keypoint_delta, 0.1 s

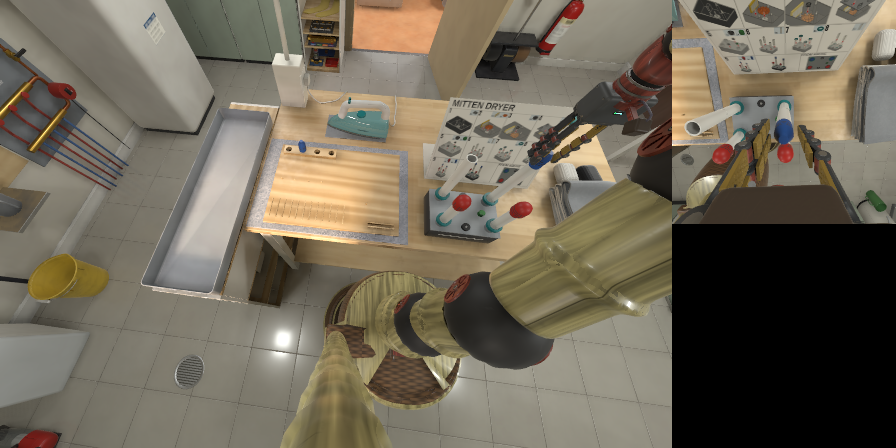R 554 473 394, -1 100 -1, 99 1 -12, 44. Base. Camera 797, 0 92 38, 100 0 0

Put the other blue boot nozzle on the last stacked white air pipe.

R498460501501500500501500500
